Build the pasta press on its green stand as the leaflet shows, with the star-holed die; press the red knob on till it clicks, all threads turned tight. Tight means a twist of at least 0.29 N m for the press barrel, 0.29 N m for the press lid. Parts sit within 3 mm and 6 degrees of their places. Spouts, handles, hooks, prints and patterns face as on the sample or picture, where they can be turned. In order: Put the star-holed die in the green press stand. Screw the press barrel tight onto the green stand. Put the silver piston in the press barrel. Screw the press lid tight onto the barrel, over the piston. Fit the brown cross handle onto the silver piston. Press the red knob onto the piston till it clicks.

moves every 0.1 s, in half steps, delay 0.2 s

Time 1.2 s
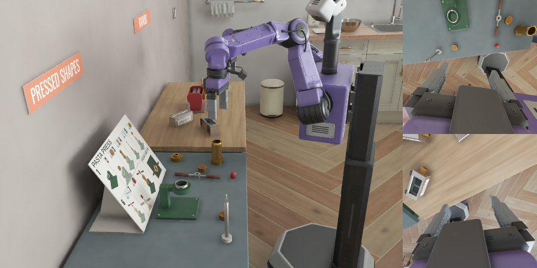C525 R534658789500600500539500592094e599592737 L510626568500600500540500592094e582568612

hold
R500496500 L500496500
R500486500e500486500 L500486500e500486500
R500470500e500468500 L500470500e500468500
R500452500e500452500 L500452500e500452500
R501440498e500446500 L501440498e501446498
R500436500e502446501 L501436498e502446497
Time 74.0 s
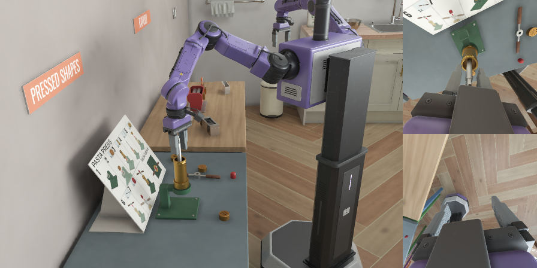C525 R612626830500600500580500560094e641560752 L475651556500600500559500581036e504568629

L496410539500470500500e525468541
L491438566500468500518e527474557
L487472595500468500500e527486577
L485502611501468498500e529496586
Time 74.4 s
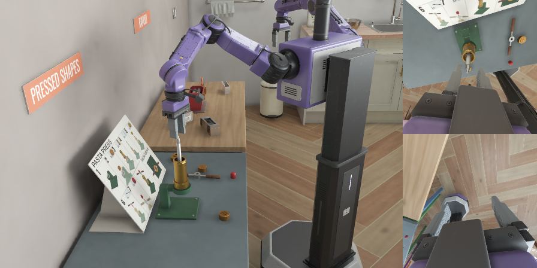C525 R612626830500600500580500560094e641560752 L475637560500600500546500589036e508562636

L484532615501468498500e524508585
L487556612503468500500e520518577
L489572606502468501500e517526572
L488580600502468501500e517530565
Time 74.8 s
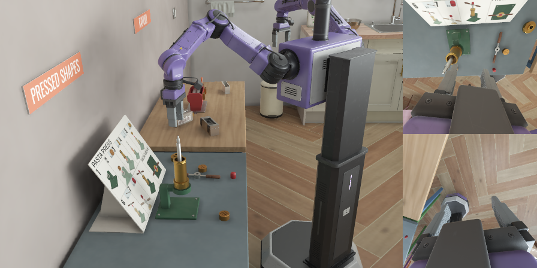C525 R612626830500600500580500560094e641560752 L472638579500600499527501596054e512563651

L488584600500468500500e516530559
L488584600501468498500e517532555
L487584602500468500500e516532549
L488584600502468501500e517536547
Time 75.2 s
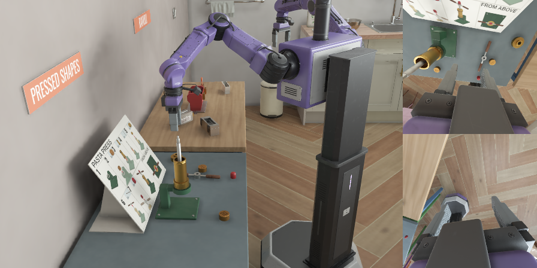C525 R612626830500600500580500560094e641560752 L470652597500600500507501600054e515568663

L488584600502468501500e517536545
L488582600502468501500e516538542
L488582600500468500500e514540538
L488582600500468500500e514542535
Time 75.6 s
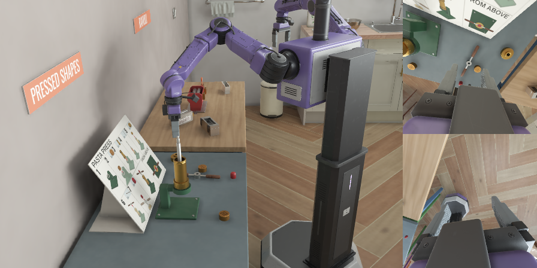C525 R612626830500600500580500560094e641560752 L468667615500600500487500599054e519575671

L488584600500468500500e513544532
L487582602502468501500e511546528
L488582600502468501500e509546524
L488582598502468501500e508552523
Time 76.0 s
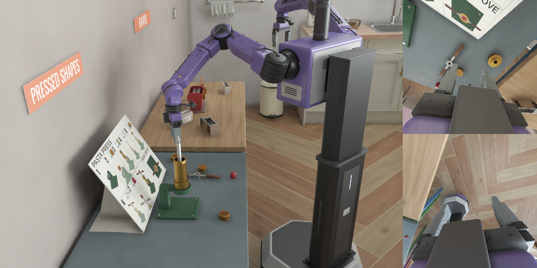C525 R612626830500600500580500560094e641560752 L465682633500600499467501595054e521583678

L489580589502468501500e506554519
L490576577502470501500
L494562552502474501500
L496546529500480500500
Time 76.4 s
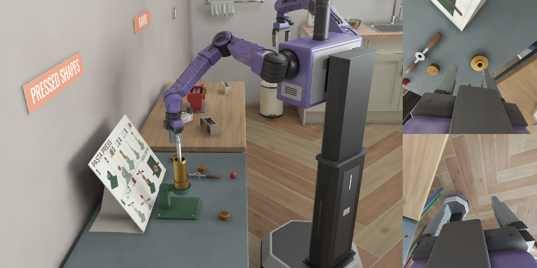C525 R612626830500600500580500560094e641560752 L463697650500600500449500586054e522592681

L497524510500488500500
hold
L500500500502498501500
hold
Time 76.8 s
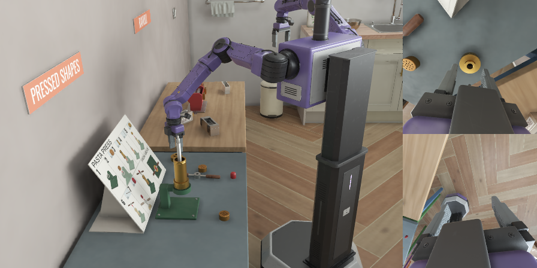C525 R612626830500600500580500560094e641560752 L463705655500600500440501580054e522596681

hold
L500508500
L500516500
L500526500
